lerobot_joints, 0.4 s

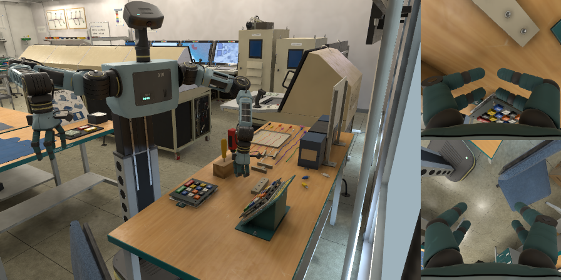R joints 74 138 -72 136 -76 87 -141, 200 -471 346, 1 1 -100, 76 -64 0, 78, tips 19 -47 131, 19 47 131, -19 47 131, -19 -47 131. L joints 69 52 -106 95 -102 59 9, 420 241 59, -6 -7 -100, 79 -61 -1, 16, tips 19 16 109, 19 -16 109, -19 -16 109, -19 15 109. Torso joints 809. Base. Camera 1206 -708 703, -68 65 -35, 70 72 -1
{"right_j1.pos": 74.3, "right_j2.pos": 137.9, "right_j3.pos": -71.6, "right_j4.pos": 135.6, "right_j5.pos": -76.1, "right_j6.pos": 86.6, "right_j7.pos": -140.6, "right_grip.pos": 70, "right_thumb_x.pos": 18.6, "right_thumb_y.pos": -47.1, "right_thumb_z.pos": 131.0, "right_index_x.pos": 18.6, "right_index_y.pos": 47.2, "right_index_z.pos": 131.2, "right_middle_x.pos": -18.6, "right_middle_y.pos": 47.0, "right_middle_z.pos": 131.2, "right_ring_x.pos": -18.6, "right_ring_y.pos": -46.6, "right_ring_z.pos": 131.1, "left_j1.pos": 68.5, "left_j2.pos": 51.9, "left_j3.pos": -105.6, "left_j4.pos": 94.6, "left_j5.pos": -102.2, "left_j6.pos": 58.9, "left_j7.pos": 8.7, "left_grip.pos": 14, "left_thumb_x.pos": 18.6, "left_thumb_y.pos": 16.3, "left_thumb_z.pos": 108.6, "left_index_x.pos": 18.6, "left_index_y.pos": -15.9, "left_index_z.pos": 109.4, "left_middle_x.pos": -18.6, "left_middle_y.pos": -16.0, "left_middle_z.pos": 109.2, "left_ring_x.pos": -18.6, "left_ring_y.pos": 15.5, "left_ring_z.pos": 108.7, "t1.pos": 808.6, "forward.pos": 0.0, "left.pos": 0.0, "turn_left.pos": 0.0}

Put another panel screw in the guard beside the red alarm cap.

{"right_j1.pos": 74.3, "right_j2.pos": 138.0, "right_j3.pos": -71.6, "right_j4.pos": 135.6, "right_j5.pos": -76.0, "right_j6.pos": 86.7, "right_j7.pos": -140.7, "right_grip.pos": 70, "right_thumb_x.pos": 18.6, "right_thumb_y.pos": -46.7, "right_thumb_z.pos": 131.2, "right_index_x.pos": 18.6, "right_index_y.pos": 47.1, "right_index_z.pos": 131.2, "right_middle_x.pos": -18.6, "right_middle_y.pos": 46.7, "right_middle_z.pos": 131.2, "right_ring_x.pos": -18.6, "right_ring_y.pos": -47.2, "right_ring_z.pos": 131.3, "left_j1.pos": 67.5, "left_j2.pos": 50.3, "left_j3.pos": -105.0, "left_j4.pos": 77.1, "left_j5.pos": -93.9, "left_j6.pos": 58.5, "left_j7.pos": -41.3, "left_grip.pos": 15, "left_thumb_x.pos": 18.6, "left_thumb_y.pos": 16.9, "left_thumb_z.pos": 108.5, "left_index_x.pos": 18.6, "left_index_y.pos": -15.8, "left_index_z.pos": 109.5, "left_middle_x.pos": -18.6, "left_middle_y.pos": -16.2, "left_middle_z.pos": 109.3, "left_ring_x.pos": -18.6, "left_ring_y.pos": 15.3, "left_ring_z.pos": 108.5, "t1.pos": 808.6, "forward.pos": 0.0, "left.pos": 0.1, "turn_left.pos": 0.0}
